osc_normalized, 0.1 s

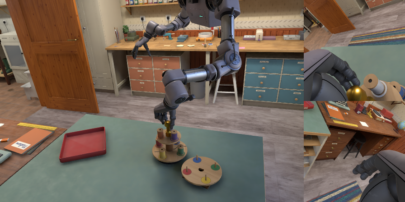R 350 -360 276, 0 0 -100, 100 0 0, 96, tips 15 -12 123, 26 105 124, 5 106 125, -16 106 122, -40 102 103. L 457 455 181, 1 1 -100, -20 98 1, 38, tips 15 -20 124, 23 -73 125, 5 -74 125, -11 -40 66, -27 -37 60. Base. Camera 747 1323 763, -22 -86 -45, -95 29 -9

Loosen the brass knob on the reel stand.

[0.000, 0.000, 0.000, 0.000, 0.000, 0.000, -1.00, 0.000, 0.000, 0.000, 0.000, 0.000, 0.000, 0.000, 0.000, 0.000, 0.000, 0.000, 0.000, 0.000, 0.000, 0.000, 0.001, -0.002, 0.003, -0.004, 0.004, -0.130, 0.20, 0.000, 0.000, 0.000, 0.000, 0.000, 0.000, 0.000, 0.000, 0.000, 0.000, 0.000, 0.000, 0.000, 0.000, 0.000, 0.000, 0.000, 0.000]
